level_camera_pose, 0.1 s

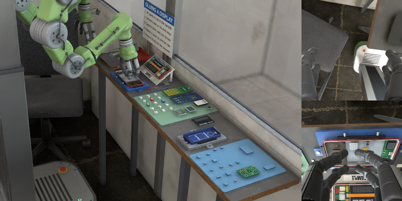R -44 913 1845, 17 98 9, -47 0 88, 12, tips 18 -14 147, 18 14 146, -18 14 146, -18 -14 146. L -294 883 2172, 0 100 0, 57 0 -82, 126, tips 18 74 147, 18 -74 147, -18 -74 147, -18 74 147. Base. Camera 961, 2 49 87, 100 -5 0
R489728711517598509453500588012t500500500i500500500m500500500r500500500 L427721793500600500557500418126t500500500i500500500m500500500r500500500 B500500500

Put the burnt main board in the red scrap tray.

R492728707521597511454500589012i500501500m500501500r500499500
